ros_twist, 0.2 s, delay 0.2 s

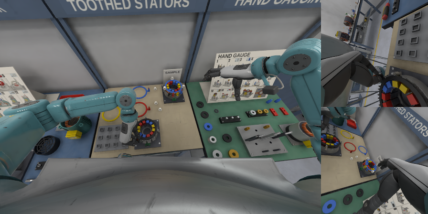R 409 -255 255, 0 0 -100, 70 71 0, 96, tips 15 -30 112, 21 123 113, 4 124 114. L 235 111 97, -8 -35 -93, 90 -43 8, 1, tips 16 -35 124, 16 -56 126, 6 -45 63. Base. Camera 110 0 611, 51 0 -86, 0 -100 0

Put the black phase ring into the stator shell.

right_twist: {linear: {x: 0.000, y: 0.000, z: 0.000}, angular: {x: 0.00, y: 0.00, z: 0.00}}
right_gripper: {position: 0.096}
right_thumb: {thumb_x: 0.000, thumb_y: 0.000, thumb_z: 0.000}
right_index: {index_x: 0.000, index_y: 0.000, index_z: 0.000}
right_middle: {middle_x: 0.000, middle_y: 0.000, middle_z: 0.000}
left_twist: {linear: {x: 0.001, y: 0.000, z: -0.033}, angular: {x: 0.00, y: 0.00, z: 0.00}}
left_gripper: {position: 0.000}
left_thumb: {thumb_x: 0.000, thumb_y: 0.000, thumb_z: 0.000}
left_index: {index_x: 0.000, index_y: 0.000, index_z: 0.000}
left_middle: {middle_x: 0.000, middle_y: 0.000, middle_z: 0.000}
cmd_vel: {linear: {x: 0.000, y: 0.000}, angular: {z: 0.00}}
